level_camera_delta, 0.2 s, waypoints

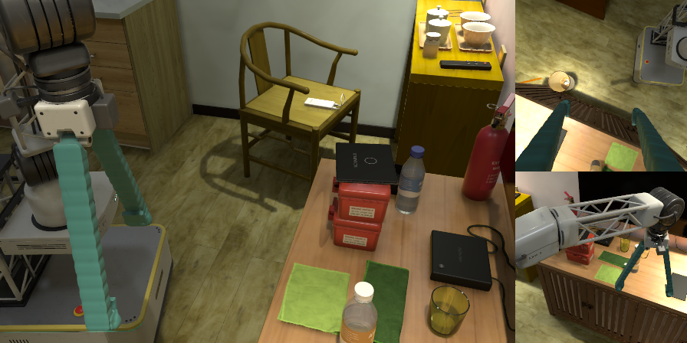R -238 541 494, 0 100 0, 1 0 100, 190. Camera 843, -2 59 81, 100 4 0

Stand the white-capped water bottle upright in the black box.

R508500501500500499460
